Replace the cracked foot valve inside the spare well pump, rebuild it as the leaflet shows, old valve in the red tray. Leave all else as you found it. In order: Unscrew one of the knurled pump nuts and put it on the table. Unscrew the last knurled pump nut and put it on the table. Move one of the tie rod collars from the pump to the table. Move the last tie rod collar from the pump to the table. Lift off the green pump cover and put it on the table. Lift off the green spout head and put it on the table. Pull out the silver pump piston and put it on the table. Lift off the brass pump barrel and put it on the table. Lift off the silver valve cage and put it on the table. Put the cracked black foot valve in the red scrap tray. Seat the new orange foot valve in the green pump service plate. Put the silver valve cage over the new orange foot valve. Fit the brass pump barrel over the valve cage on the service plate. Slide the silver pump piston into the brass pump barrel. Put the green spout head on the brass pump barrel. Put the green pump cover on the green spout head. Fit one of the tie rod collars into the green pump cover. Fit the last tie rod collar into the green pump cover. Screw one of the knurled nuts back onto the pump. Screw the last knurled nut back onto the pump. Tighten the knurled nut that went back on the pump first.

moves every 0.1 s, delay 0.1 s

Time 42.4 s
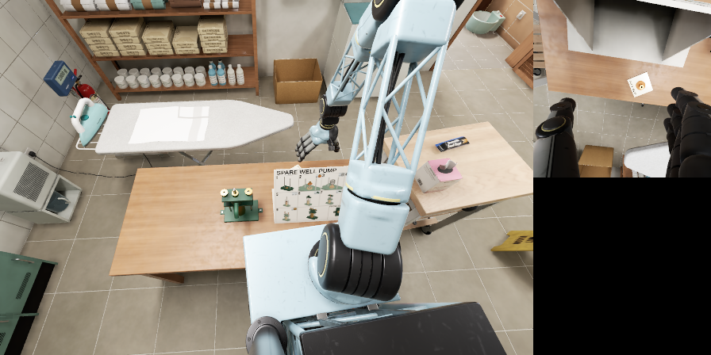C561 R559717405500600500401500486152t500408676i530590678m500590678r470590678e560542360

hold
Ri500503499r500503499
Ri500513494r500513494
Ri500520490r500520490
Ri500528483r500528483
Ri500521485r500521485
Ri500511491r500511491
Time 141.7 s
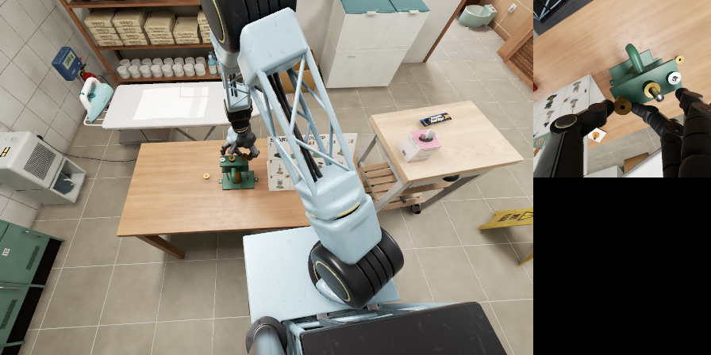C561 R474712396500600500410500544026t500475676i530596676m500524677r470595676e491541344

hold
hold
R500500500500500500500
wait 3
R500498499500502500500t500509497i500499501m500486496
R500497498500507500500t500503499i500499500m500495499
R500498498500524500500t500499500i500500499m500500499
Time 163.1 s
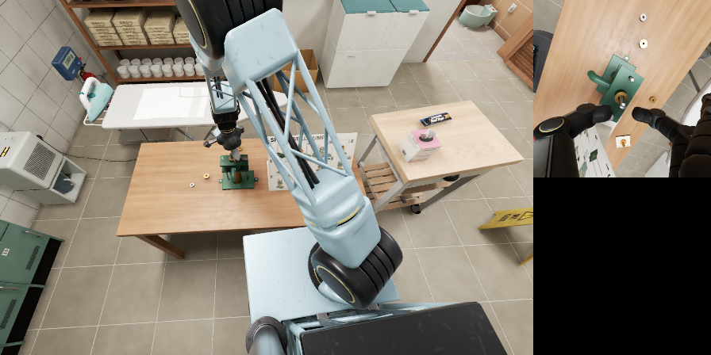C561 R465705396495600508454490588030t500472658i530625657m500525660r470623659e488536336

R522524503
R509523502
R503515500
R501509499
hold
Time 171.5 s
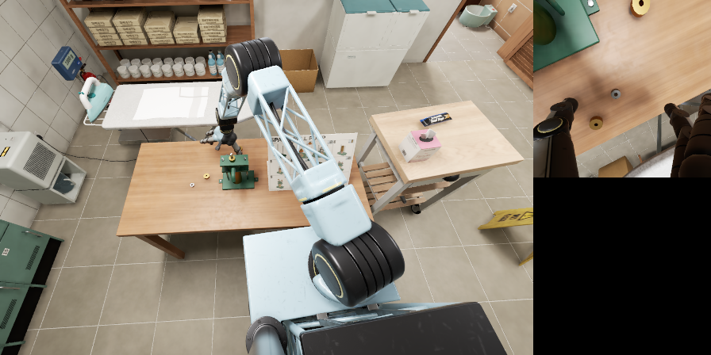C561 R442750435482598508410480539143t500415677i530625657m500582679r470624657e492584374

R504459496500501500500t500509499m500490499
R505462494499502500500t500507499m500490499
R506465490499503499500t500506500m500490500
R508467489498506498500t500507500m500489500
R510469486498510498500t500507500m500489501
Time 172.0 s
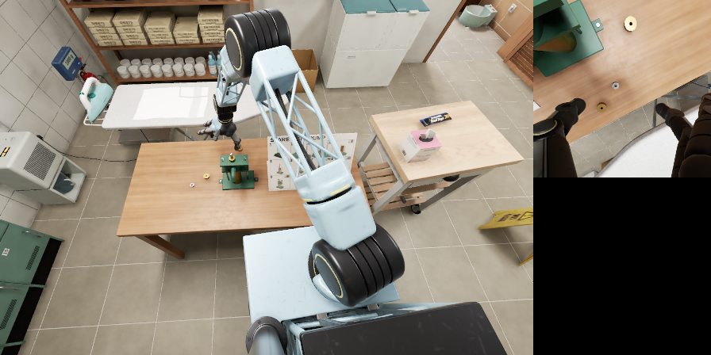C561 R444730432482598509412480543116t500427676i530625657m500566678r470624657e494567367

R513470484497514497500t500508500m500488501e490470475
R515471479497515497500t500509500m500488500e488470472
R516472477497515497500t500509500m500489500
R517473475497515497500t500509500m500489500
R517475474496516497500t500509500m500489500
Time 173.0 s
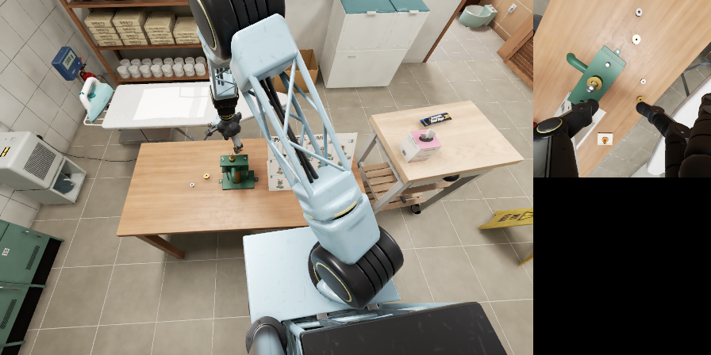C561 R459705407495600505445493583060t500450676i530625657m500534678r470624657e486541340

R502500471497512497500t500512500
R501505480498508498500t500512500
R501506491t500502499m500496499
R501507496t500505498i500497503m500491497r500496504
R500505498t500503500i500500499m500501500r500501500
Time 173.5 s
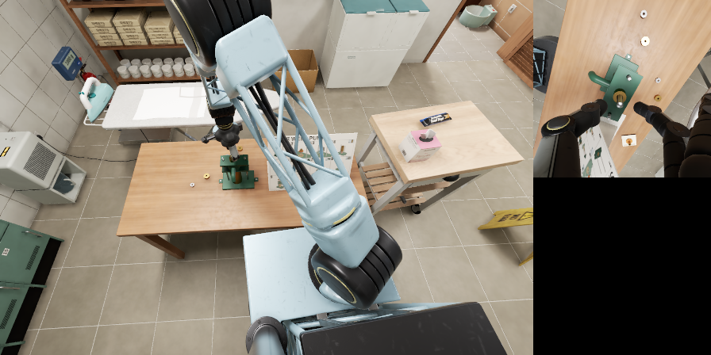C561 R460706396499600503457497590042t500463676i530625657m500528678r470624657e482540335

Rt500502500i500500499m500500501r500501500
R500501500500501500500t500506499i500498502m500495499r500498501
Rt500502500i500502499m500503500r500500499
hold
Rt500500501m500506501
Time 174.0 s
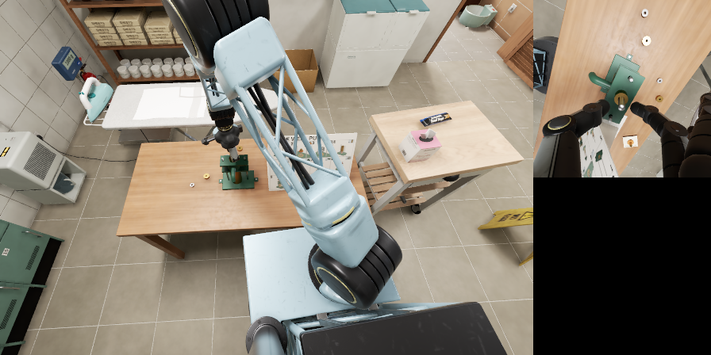C561 R459708396499600503458497590035t500468675i530624657m500526677r470623658e482540335

hold
Rr500500501
Rr500500501
Rr500500501
hold
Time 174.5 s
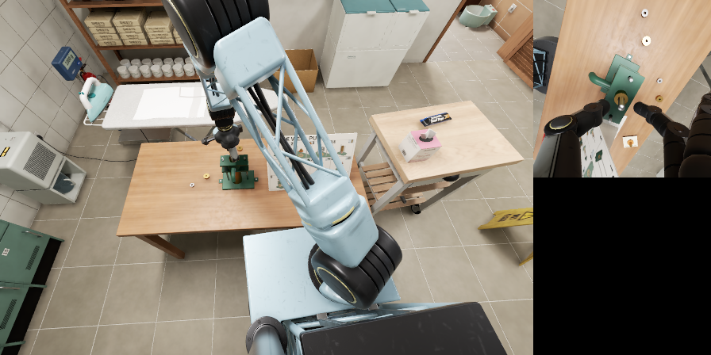C561 R459708396499600503457497590039t500468676i530625657m500530678r470625657e482540335

R501502499
R501509499r500501499
R501515499r500502498
R500517500
R500513500t500502500m500499500r500502498
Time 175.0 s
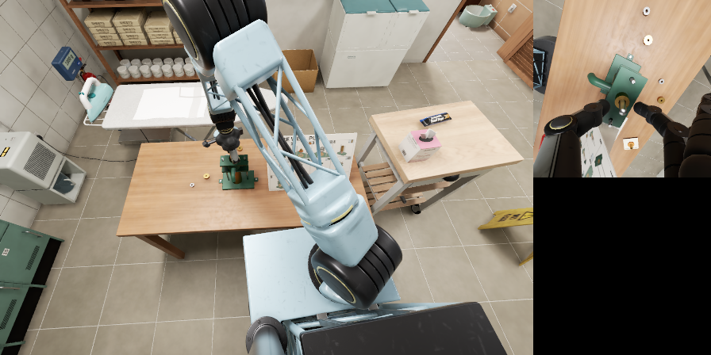C561 R460713395499600502457497590039t500468676i530625657m500530678r470623659e481543338

R500508500t500506500m500495500
R500504500t500509500m500492500
Rt500511500m500489500
Rt500511500m500489500
Rt500507498i500498501m500491497r500501499
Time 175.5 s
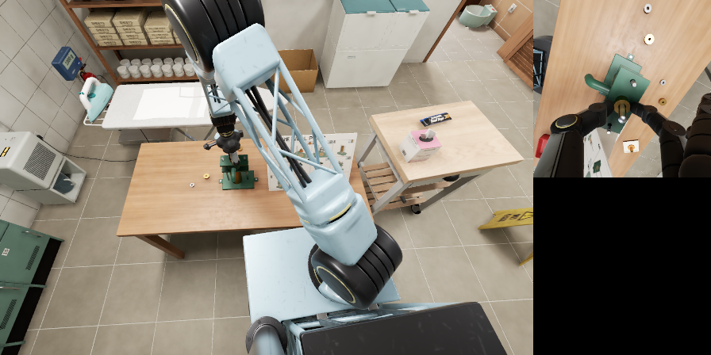C561 R460715395499600503457497590022t500477677i530625657m500522679r470622659e480545340

Rt500516493i500495504m500475489r500498502
Rt500525487i500492506m500461478r500494505
Rt500525487i500493505m500461478r500492506
Rt500528487i500495504m500459478r500492506
Ri500498502r500494504
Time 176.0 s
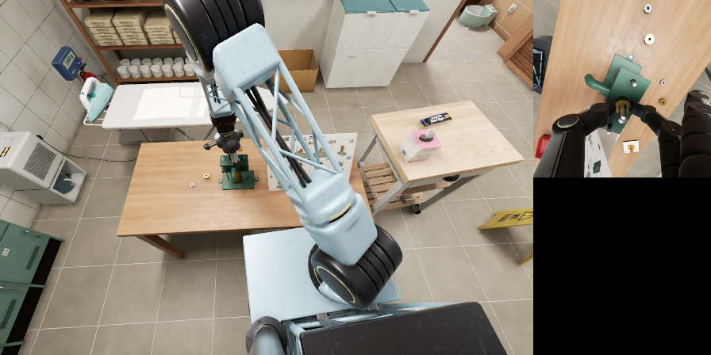C561 R460715395499600503457497590019t500478675i530609669m500521677r470611668e480545340

Rr500498501
Ri500499500
hold
Ri500497502r500504497
Ri500494504
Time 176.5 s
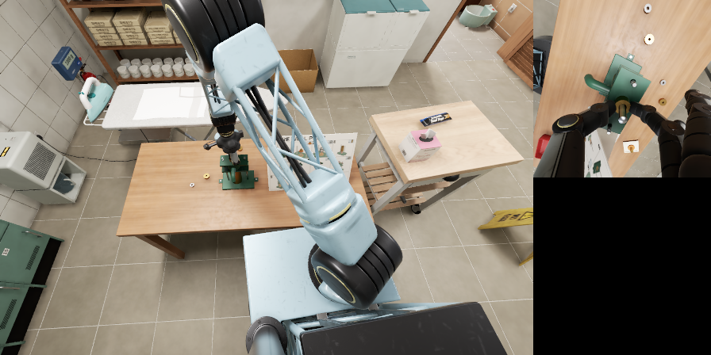C561 R460715395499600503457497590019t500478675i530608670m500521677r470603673e480545340

R500498500
Rt500527488i500497501r500505497
hold
Ri500499500
Ri500496502
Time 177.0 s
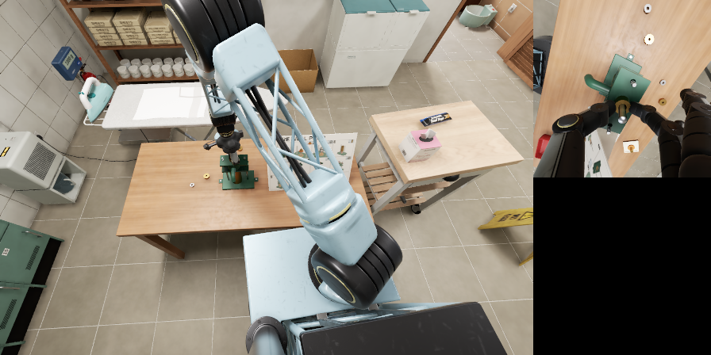C561 R459715395499600503457497590019t500478675i530602673m500520677r470606671e480545340

R501488500i500495503
R501471499
R500454499e508473474
R499445499
R496444502
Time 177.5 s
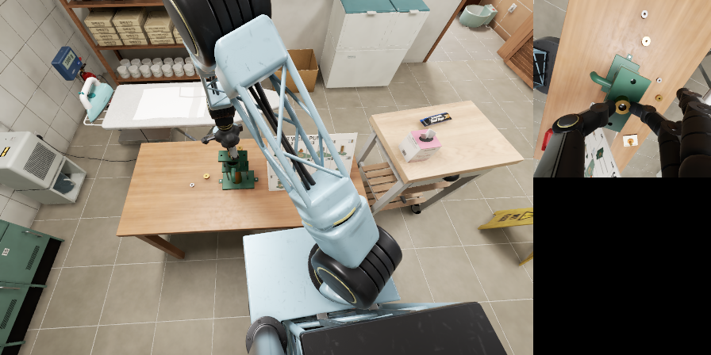C561 R459700395498600503457497590019t500478675i530598676m500520677r470607671e483536331

R492450505
R488465507499497499500
R484484507499491499500
R478503510500486500500
R473517513500483500500
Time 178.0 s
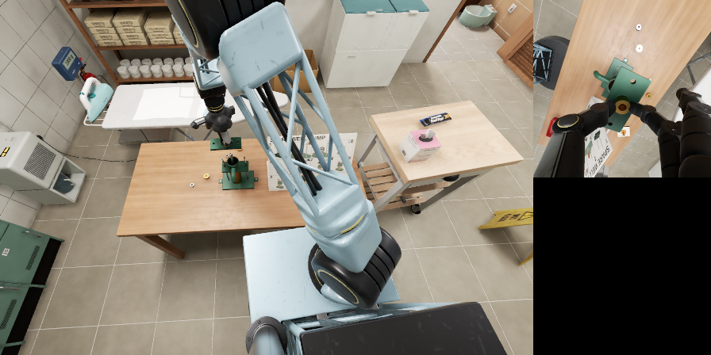C561 R452687399499600502448497585019t500478675i530598676m500520677r470607671e485531326

R469528515500482500500
R466535515500481500500
R465539516501481500500
R466540516501482501500
R465540516501482501500e480542524
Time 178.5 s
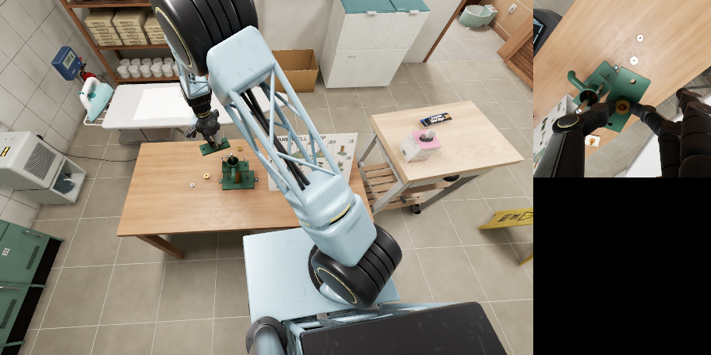C561 R435705407499600501423498564019t500478675i530598676m500520677r470607671e476549340

R465539516500482501500e480543522
R465539516500482500500e481545521
R465539516501482501500
R465540517501482501500
R465539516501482501500
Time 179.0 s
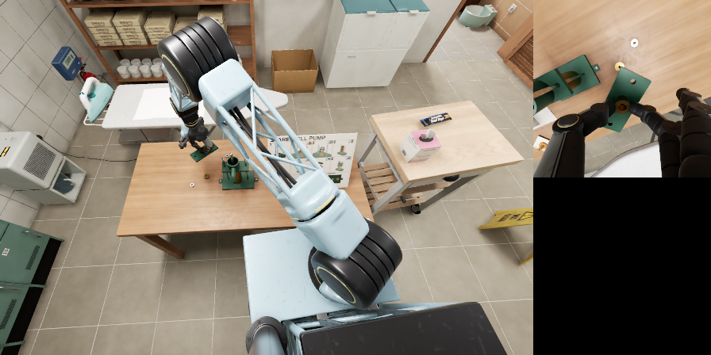C561 R417727415498600500407498536019t500478675i530598676m500520677r470607671e466573351

R467541515501481501500
R469543514501481501500
R475546512501485501500
R481549509501491501500
R489545505
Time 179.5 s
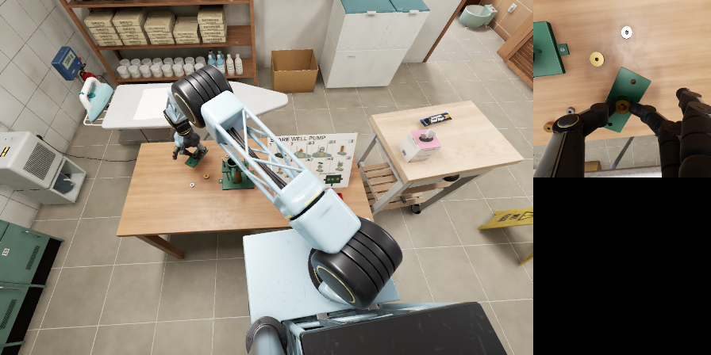C561 R403750422498600499400499509019t500478675i530598676m500520677r470607671e461602358

R495534502
R499521501
R501512500
R501506500
R500502500
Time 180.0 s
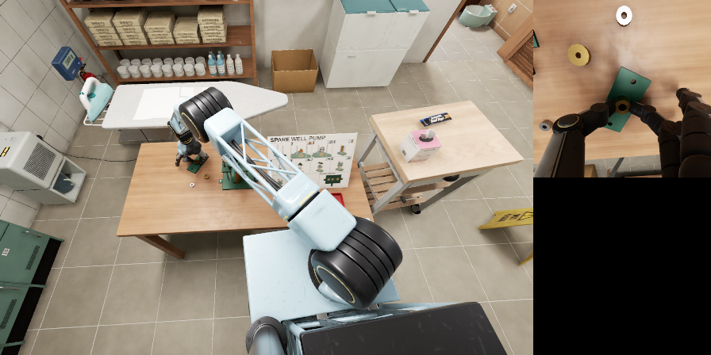C561 R402763422498600500400498508019t500478675i530598676m500520677r470607671e460614359

R500500500
hold
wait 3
R501501500500499500500t500520492m500470486
R501501500500498500500t500506498m500491497
Rt500499500m500500501
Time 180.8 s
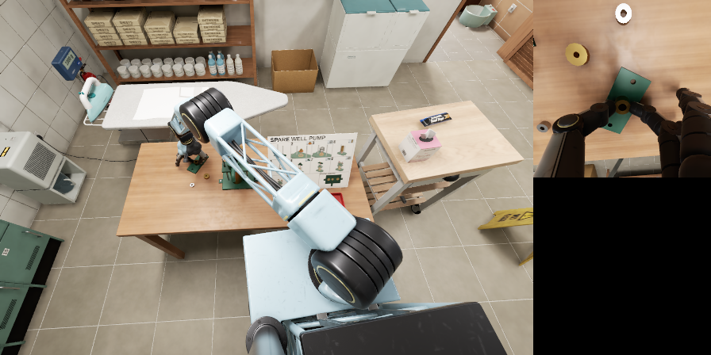C561 R401763422497600500400497507019t500478675i530598676m500521677r470607671e460614360

Rm500501500
R500501499t500499500
Rt500499500m500500499
Rt500497500m500502500
Rt500492500i500510494m500507500r500506495
Rt500490500i500515491m500508500r500511491
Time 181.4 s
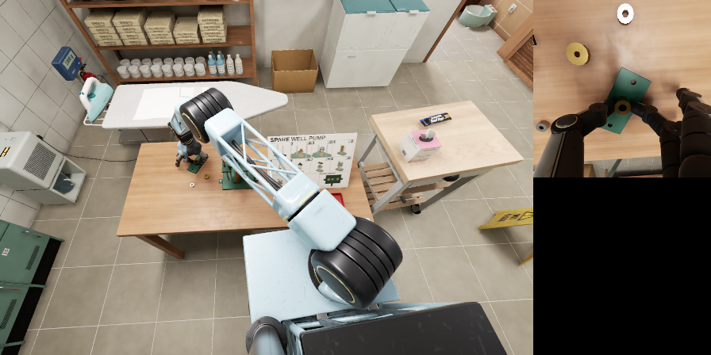C561 R401763422497600500400497507026t500475676i530598676m500524678r470607671e460614360

R500501500t500490500i500516490m500505500r500509493
Rt500492500i500515489r500509493
R501501500t500496500i500513490r500515488
Rt500501500
Rt500503500i500505495r500510491
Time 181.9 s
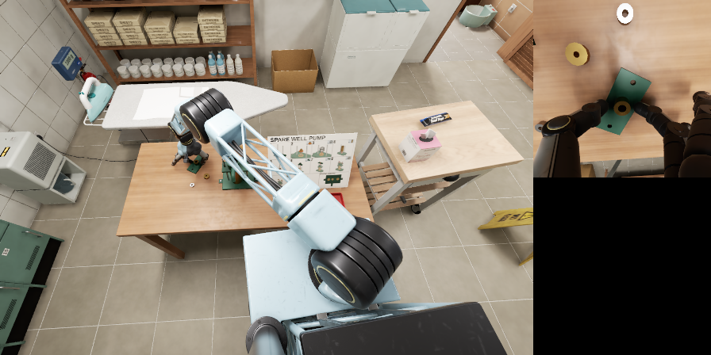C561 R402764422497600500400497507043t500464676i530621660m500530678r470618663e460615360

R500491500t500498500i500502498m500506500
R500474500t500493500m500510500r500503497
R501456500t500489500m500512500r500503497e502461494
R504446499t500489500m500510500r500503497e503454493
R509445498r500503497
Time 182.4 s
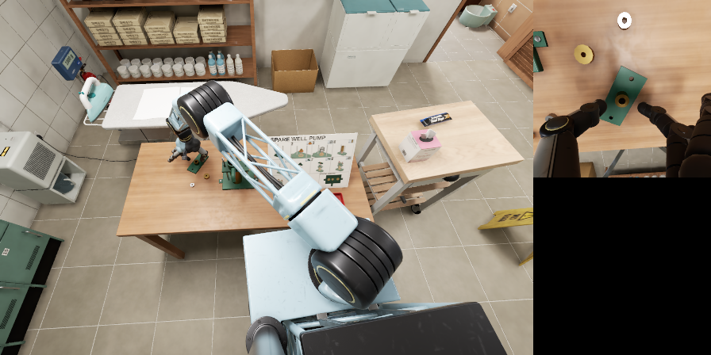C561 R402752422497600501400497507059t500459676i530625657m500540678r470621661e461601358

R517446497499502500500r500503497
R528451496499507500500t500498500r500503497
R538458494499513499500
R545468492499517499500r500503497
R551476491499518499500r500503497
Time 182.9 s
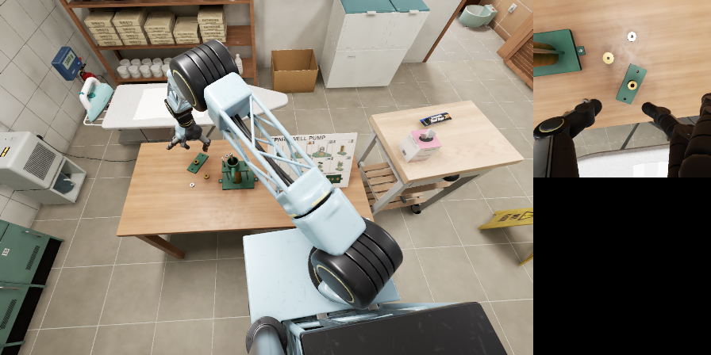C561 R414727420497600501402497519068t500453676i530625657m500545678r470618663e469574354

R555481492500518500500r500503497
R556482492500517500500
R555483491499517499500r500505496e519468492
R554483491499517499500
R550485485499517499500
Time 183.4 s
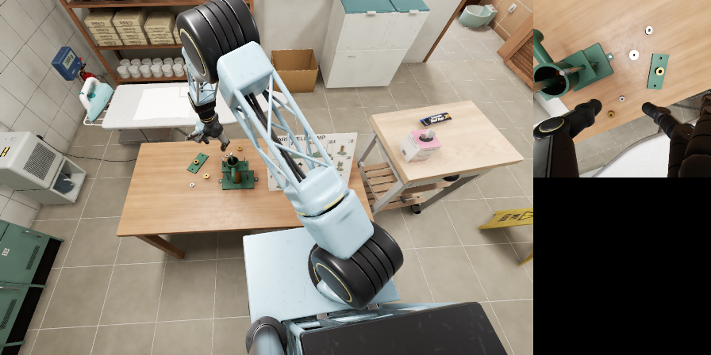C561 R445716415497600502414497551068t500453676i530625657m500545678r470619662e481556351

R545487477499518499500r500505496
R532491466499518499500r500505496
R517495458500516500500
R506501461500512500500
R501507475499507499500r500502498
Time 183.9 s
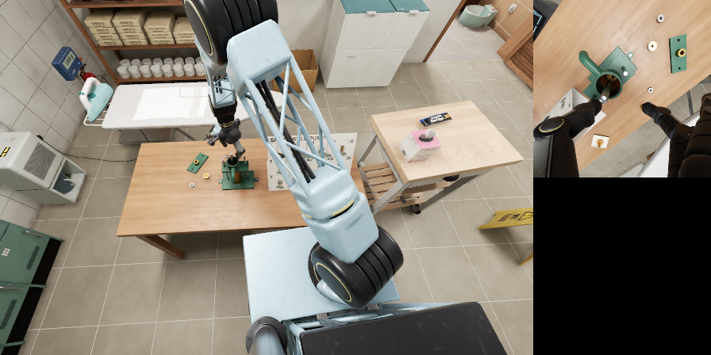C561 R459712400497600503431496572068t500453676i530625657m500545678r470623658e485544342

R500509490499503499500
R500507497
R501503498
hold
hold
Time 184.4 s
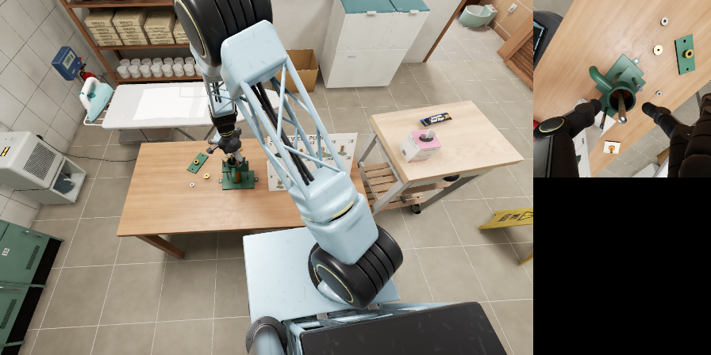C561 R459715395498600502434497575068t500453676i530625657m500545678r470623659e483545342

hold
hold
hold
R499509501500501500500
R499518501
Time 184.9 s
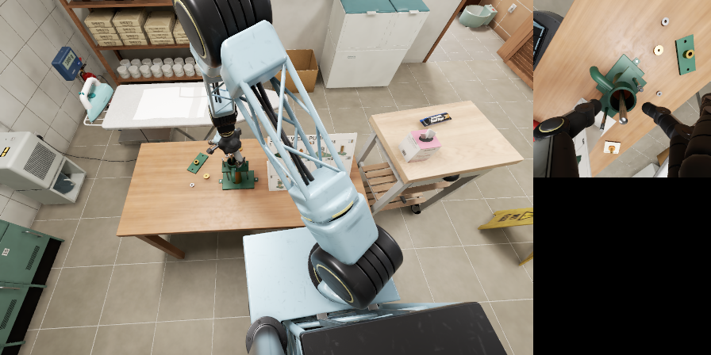C561 R459716395498600502435497576068t500453676i530625657m500545678r470623659e482546343

R499521501
R500516501t500502500m500498500r500502498
R500509500t500505500m500495500
R500504500t500509500m500492500
R500501500t500511500m500489500
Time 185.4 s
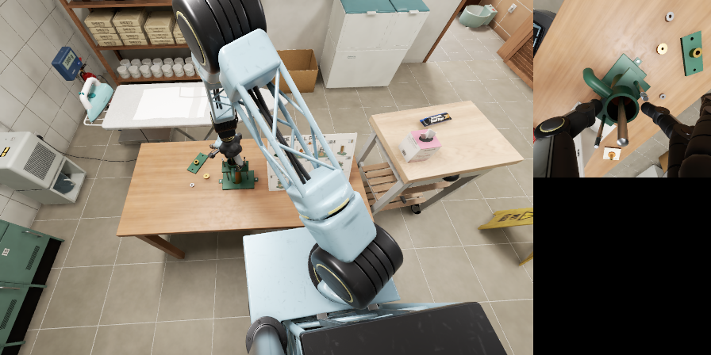C561 R459724396498600502435498576060t500457676i530625657m500541678r470622659e481551346

Rt500503500m500498500
R500500500t500505499i500497502m500491498r500501499
Rt500515496i500493506m500475492r500498502
Rt500526492i500493506m500460485r500495504
Rt500527491i500492506m500460484r500492506
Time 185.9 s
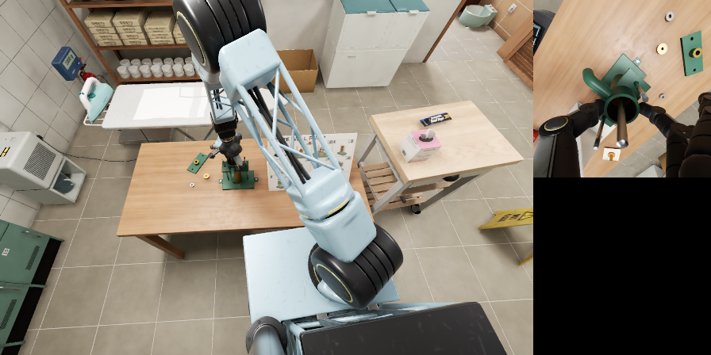C561 R459724395498600502435497576051t500461675i530619661m500535677r470619662e481551346

Rt500530491i500492506m500458484r500492506
Ri500492506r500495504
Ri500492505m500457483r500498501
Rt500529491i500492505
Ri500492505r500499500
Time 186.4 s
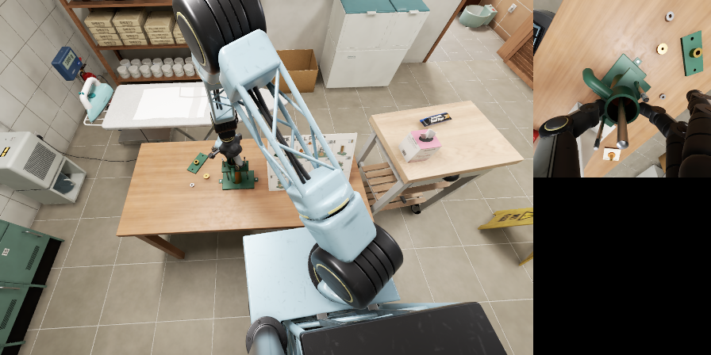C561 R459724395498600502435497576050t500462675i530607670m500535677r470608670e481551346

Ri500492505r500496502
R500498500i500492504r500494503
Ri500495502r500493504
R500498501i500497501r500494503
Ri500497501r500495503
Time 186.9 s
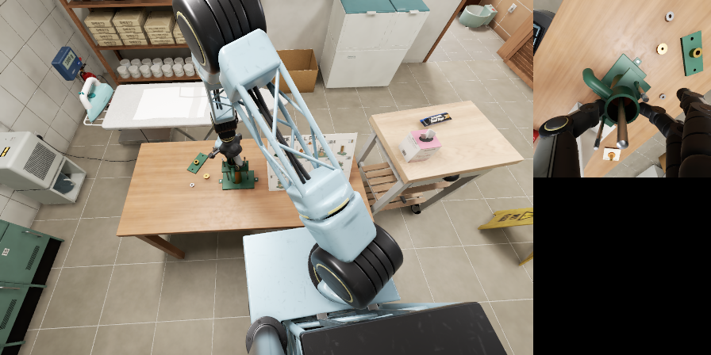C561 R459724395498600502435497576050t500462675i530597675m500535677r470601674e481551346

hold
Rr500497501
R500489500
R500472500
R500454500r500498500e508470475
R500443500
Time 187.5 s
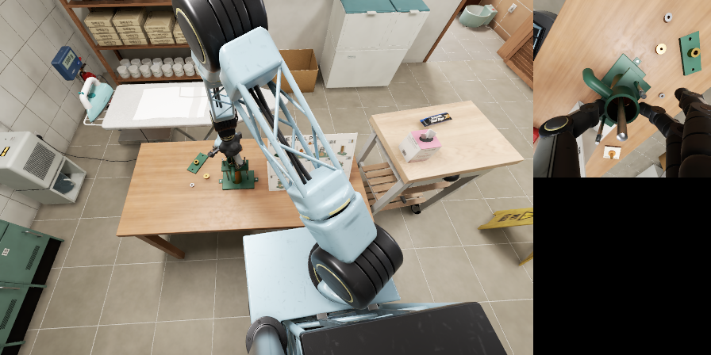C561 R459718395498600502435497576050t500462675i530595676m500535677r470596676e483545341

R500438500
R499437500
R500439498
R501445492
R501457480499501499500
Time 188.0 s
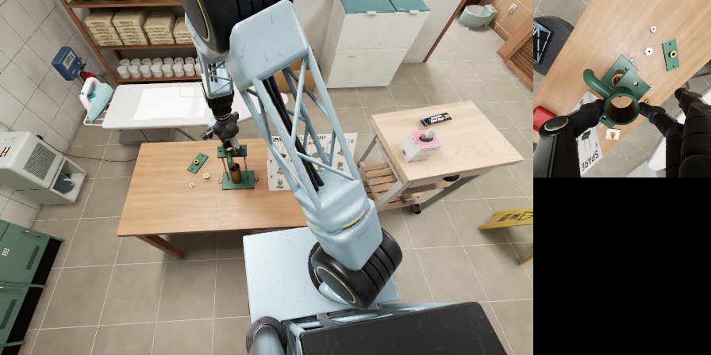C561 R459688395498600503435497576050t500462675i530595676m500535677r470594676e491527325

R501474464499503500500
R494495456499505500500
R482512462500506499500e483501483
R469525475499505499500e469514494
R460533485499505500500
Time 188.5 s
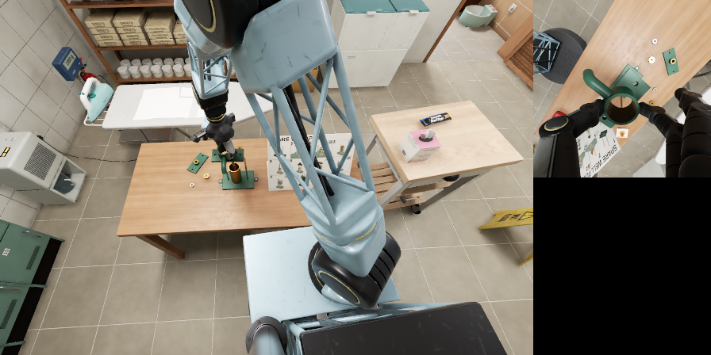C561 R454683378498600503440497580050t500462675i530595676m500535677r470594676e488523314

R457535490499505500500
R456535492500505500500
R455535492500505500500
R455535492500505501500
R456535492500505501500
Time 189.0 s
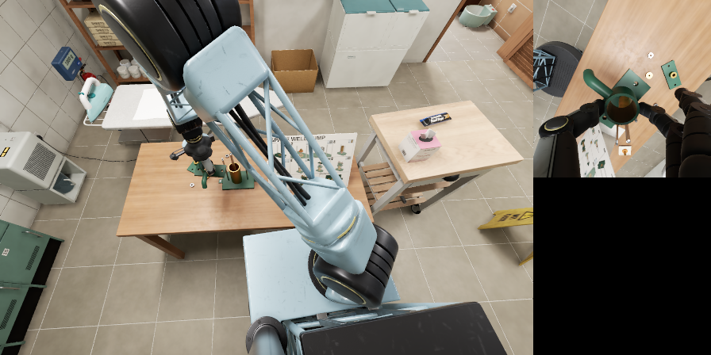C561 R432702373500600502448498585050t500462675i530595676m500535677r470594676e468539317

R457535492500505501500
R456535492500505501500
R456534492500505501500
R456534492500505501500
R456534492500505501500e467541491
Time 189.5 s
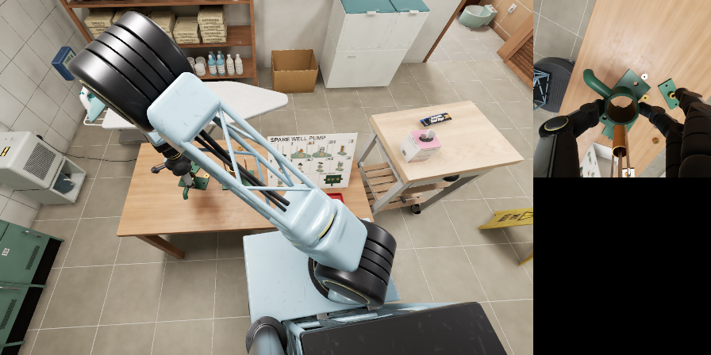C561 R409721369499600502456498590050t500462675i530595676m500535677r470594676e450559316

R457536493501504501500e468543490
R459539493501505501500e472545492
R466543493500504501500
R475547496500503501500
R484544498
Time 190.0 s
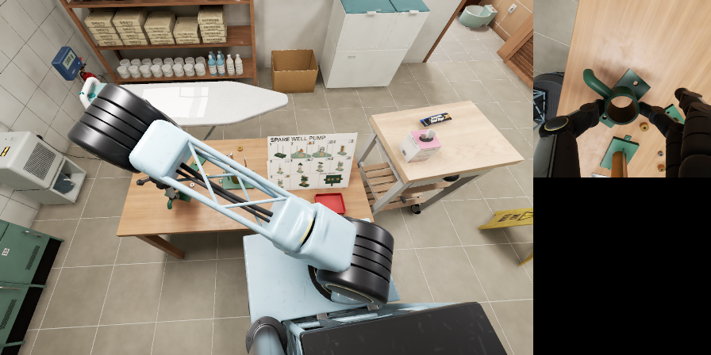C561 R389742366500600502464498593050t500462675i530595676m500535677r470594676e436583313

R492536499
R498524500
R501515500
R501507500
R500502500
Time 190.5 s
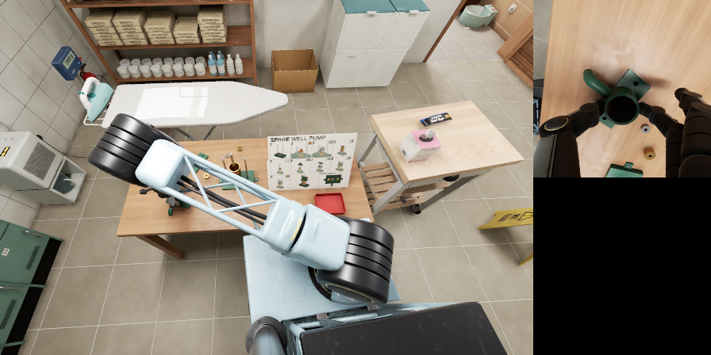C561 R386758365499600502464498593050t500462675i530595676m500535677r470594676e433594315

R501500500
hold
hold
hold
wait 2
R500500500t500515496m500478494
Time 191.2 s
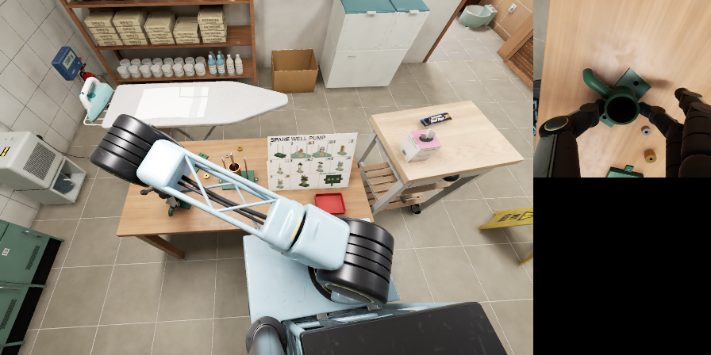C561 R386759365499600502464497593050t500462675i530595676m500535677r470594676e433594315

R500500500500499500500t500501500m500499500
Rt500499500m500501500
hold
Rt500499500m500499500
Rt500499500i500502499m500500499r500502499
Rt500495500i500505497m500504500r500506498
Rt500491500i500515492m500508500r500517491
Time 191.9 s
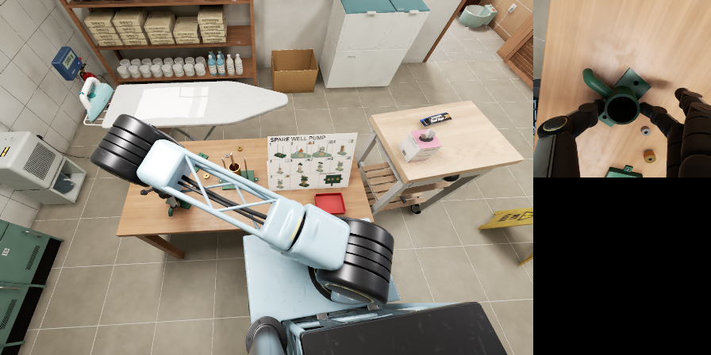C561 R386759365499600502463497593057t500459676i530597675m500539677r470596675e433594315

R501500500t500493500i500517490r500520489
Rt500497500i500520487m500504500r500519488
R501500500i500515489r500514490
Ri500509493r500509493
Ri500506496
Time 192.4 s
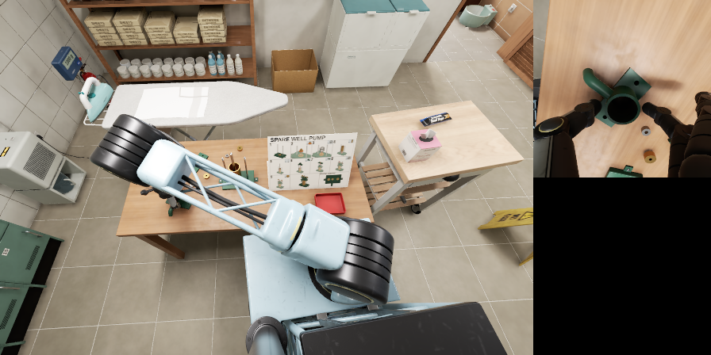C561 R386759365499600502463497593069t500453676i530621660m500545678r470622660e433594316

R500500500r500502498
R500491500t500503500i500502498m500497500r500502498
R500475500t500507500m500493500
R501458500t500510500m500490500
R502449500t500512500m500489500
R506446502t500512500m500489500
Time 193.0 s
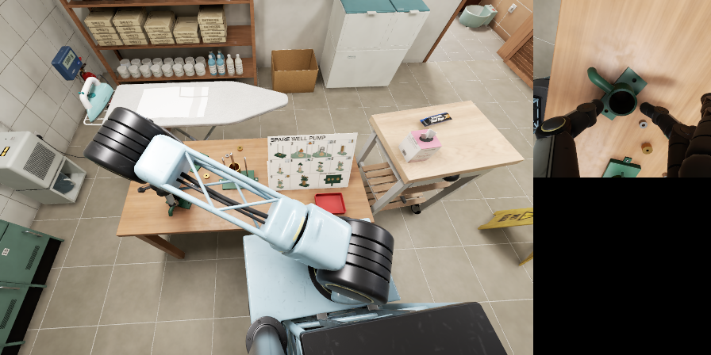C561 R386747365498600503463497593055t500460676i530624657m500538678r470622659e436583313

R512446505t500512500m500489500
R521450509500501499500t500502500m500497500e518458494
R530456512500504499500t500511497i500498503m500484495r500500499e519461496
R538464515500506500500t500502500i500501500m500499500r500503497e521465500
R544471518500507500500t500504500m500498501e523469505
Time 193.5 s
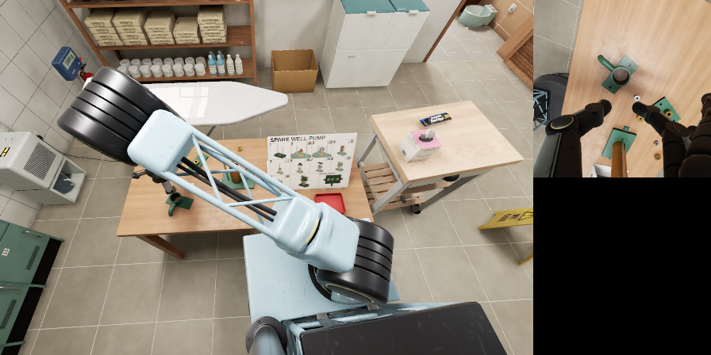C561 R396722369499600503467496594026t500473675i530624657m500522676r470620661e446562311

R548477520500507499500t500503500i500499501m500496500r500504496e523473509
R549480521501506499500t500515496i500496504m500477492r500500499e523475511
R549482521501506500500t500500501i500499500m500501501r500504496e523477511
R549482521501506500500i500501499r500503497e524479511
R550482521500506499500t500494502i500504497r500503497
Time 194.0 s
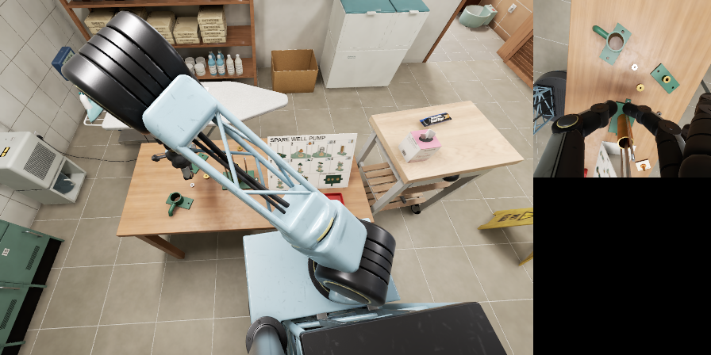C561 R420711379498600505478495597011t500479674i530621660m500514675r470618663e459548317

R549482520500506499500t500497501
R549482520501507500500i500502498
R549482520501507500500i500501499r500506495
R548483520501506499500
R545484520500505499500
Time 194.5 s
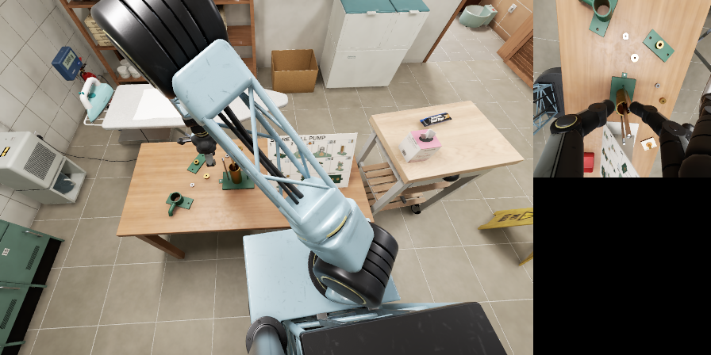C561 R445702390499600506489494599025t500475676i530625657m500523678r470616664e472538322

R536490515500504500500r500505496
R523498510500503500500r500505496
R511504504r500505496
R504505501500501499500r500504496
R502503500
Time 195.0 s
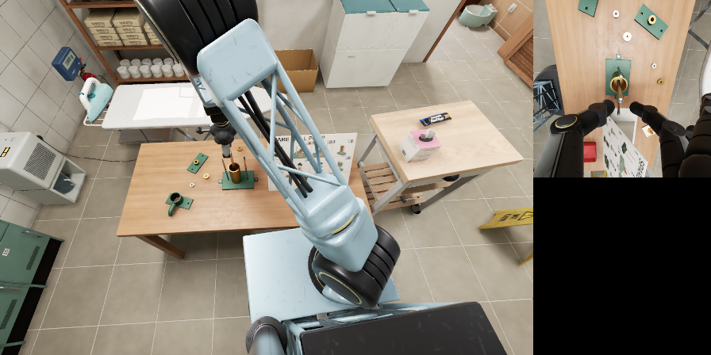C561 R459699395499600507494493600025t500475676i530625657m500523678r470622659e478536326

hold
R501500500
hold
hold
hold
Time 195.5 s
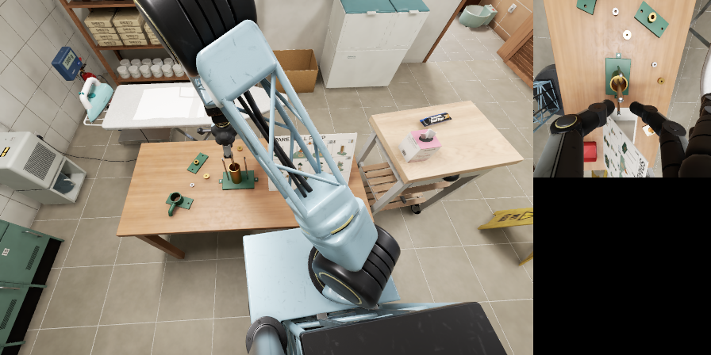C561 R459700395500600507495493600025t500475676i530625657m500523678r470625657e478536326

R501515500
R501532500
R500546500
R500547500e488530524
R500539499
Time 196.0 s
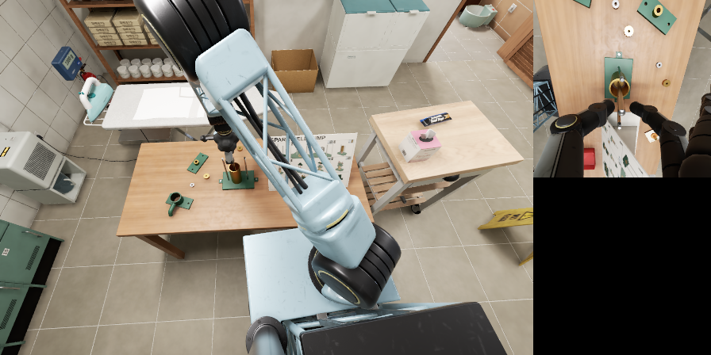C561 R459716395500600506495494600025t500475676i530625657m500523678r470625657e473546334

R500528500t500502500m500498500
R500515501t500505500m500495500
R501507500
Rt500505500m500495500
Rt500505500m500495500
